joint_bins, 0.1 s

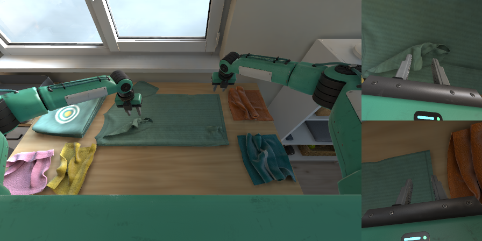R joints 82 28 -103 67 79 -60 44, 770 -214 864, 26 0 -97, 0 -100 0, 40. L joints 72 42 -92 91 75 -75 52, 617 239 842, 3 0 -100, 2 -100 0, 42. Torso joints 680. Base. Head 0 54. Camera 129 1 1461, 58 0 -81, 0 -100 0

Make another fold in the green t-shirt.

128 128 128 128 128 128 128 92 127 129 128 130 128 128 128 98 128 128 128 128 128 128
